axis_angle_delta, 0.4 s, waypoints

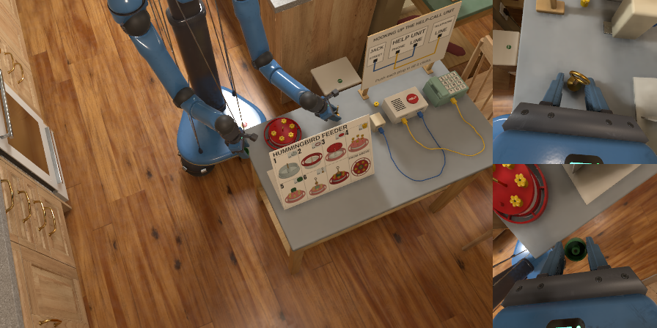R 566 17 119, 11 25 -96, 92 -40 0, 43. L 504 474 22, 7 62 -78, 99 -11 0, 42. Base. Camera 1340 -151 1690, -41 9 -91, 35 93 -7

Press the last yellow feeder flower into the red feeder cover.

right position: 0.0 0.0 0.0; gripper: 3.3
left position: 0.0 0.0 2.8
base: 0.0 0.0 0.0
